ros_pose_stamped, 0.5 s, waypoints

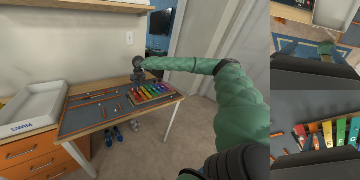R 702 -307 826, 0 0 -100, 0 -100 0, 20. L 590 485 1071, 0 0 -100, 0 -100 0, 110. Base. Head -24 34. Camera 140 -35 1225, 76 -33 -56, -40 -92 0
right_pose: {position: {x: 0.7025, y: -0.3068, z: 0.8261}, orientation: {x: -1.000, y: -0.002, z: 0.000, w: 0.001}}
right_gripper: {position: 0.0198}
left_pose: {position: {x: 0.5901, y: 0.4849, z: 1.0707}, orientation: {x: 1.000, y: 0.000, z: -0.001, w: 0.000}}
left_gripper: {position: 0.1100}
base: {forward: 0.0000, left: 0.0000, turn_left: 0.000}
head: {pan: -0.414, tilt: 0.590}

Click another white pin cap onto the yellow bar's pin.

right_pose: {position: {x: 0.7002, y: -0.2830, z: 0.8602}, orientation: {x: -1.000, y: -0.001, z: 0.001, w: 0.003}}
left_pose: {position: {x: 0.5899, y: 0.4847, z: 1.0708}, orientation: {x: 1.000, y: 0.000, z: -0.001, w: 0.000}}
base: {forward: 0.0000, left: 0.0000, turn_left: -0.001}
